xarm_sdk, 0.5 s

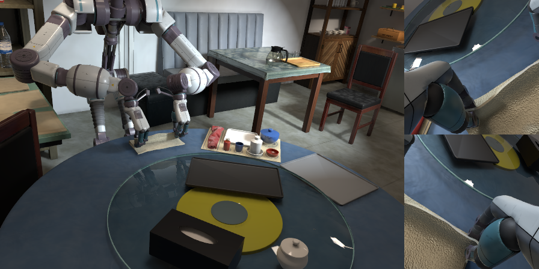R 692 -92 45, -21 -2 -98, 97 9 -21, 0, tips 22 50 152, 30 70 154, 6 67 152. L 678 113 47, -21 -1 -98, -98 -4 21, 0, tips 20 -45 154, 27 -63 155, 6 -61 155. Base. Camera 2048 -608 794, -76 48 -43, 49 86 9
right.set_servo_cartesian([692.3, -92.1, 45.0, -167.8, 0.1, 95.3])
right.set_gripper_position(0)
right.move_thumb(22.1, 49.6, 152.1)
right.move_index(29.5, 69.6, 153.9)
right.move_middle(6.4, 67.3, 152.3)
left.set_servo_cartesian([677.8, 112.5, 47.1, 168.1, 0.1, -87.5])
left.set_gripper_position(0)
left.move_thumb(19.8, -45.3, 154.5)
left.move_index(27.0, -63.4, 154.9)
left.move_middle(5.9, -60.7, 154.7)
base.move(0.0, 0.0, 0.0)

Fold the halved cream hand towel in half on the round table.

right.set_servo_cartesian([706.5, -93.8, 32.2, -166.2, 0.4, 95.1])
right.move_thumb(23.5, 66.6, 145.7)
right.move_index(29.3, 57.9, 149.8)
right.move_middle(5.8, 65.4, 151.9)
left.set_servo_cartesian([691.0, 114.6, 35.0, 166.3, 0.3, -87.9])
left.set_gripper_position(3)
left.move_thumb(23.4, -73.2, 144.8)
left.move_index(28.3, -46.7, 148.5)
left.move_middle(6.6, -53.4, 151.1)
base.move(0.1, 0.2, 0.0)
